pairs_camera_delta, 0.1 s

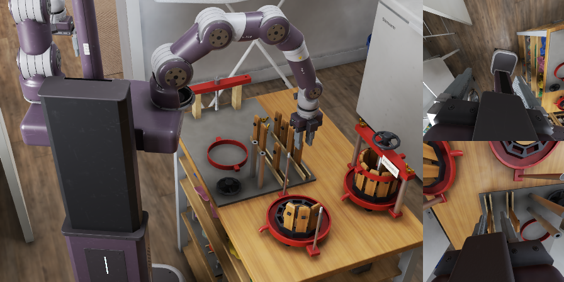R 306 6 1927, 0 77 63, -91 27 -33, 32. L -503 -304 1953, -1 77 64, 100 6 -6, 94. Base. Camera 1408, 1 -77 -64

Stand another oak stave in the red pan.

R: position x=-1 y=-28 z=+38 rotation rx=+0.4 ry=+2.2 rz=+2.1 | L: position x=+0 y=+0 z=+0 rotation rx=+0.0 ry=+0.1 rz=-0.1 | base forward=+0 left=+0 turn_left=+0.0
